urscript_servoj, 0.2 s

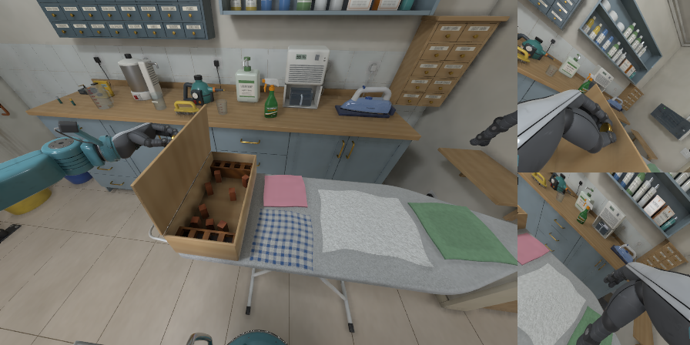R joints 16 109 10 115 99 -67 29, 425 -408 1207, 0 0 -100, 100 0 0, 96, tips 15 -12 123, 21 106 124, 4 106 125. L joints 49 75 -48 98 165 -36 -2, 508 267 1150, -2 -99 -11, -100 2 0, 8, tips 16 -33 124, 22 -57 125, 4 -55 125. Torso joints 335. Base. Head 6 43. Camera 140 8 1397, 73 7 -68, 10 -99 0
servoj([0.2860, 1.9046, 0.1731, 2.0034, 1.7280, -1.1684, 0.5064]) # right
rq_move(0) # right
set_thumb([0.015, -0.012, 0.123]) # right
set_index([0.021, 0.106, 0.124]) # right
set_middle([0.004, 0.106, 0.125]) # right
servoj([0.8485, 1.3159, -0.8415, 1.7087, 2.8728, -0.6196, -0.0421]) # left
rq_move(234) # left
set_thumb([0.016, -0.033, 0.124]) # left
set_index([0.022, -0.057, 0.125]) # left
set_middle([0.004, -0.055, 0.125]) # left
set_torso([0.335])
set_base([0.000, 0.000, 0.0000])
set_head([0.1007, 0.7516])

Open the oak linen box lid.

servoj([0.2824, 1.9075, 0.1755, 2.0027, 1.7290, -1.1670, 0.5070]) # right
servoj([0.6148, 1.2437, -0.5827, 1.6241, 2.8857, -0.7208, -0.0466]) # left
rq_move(255) # left
set_thumb([0.017, -0.067, 0.107]) # left
set_index([0.019, -0.034, 0.114]) # left
set_middle([0.005, -0.045, 0.119]) # left
set_base([0.000, 0.000, -0.0001])
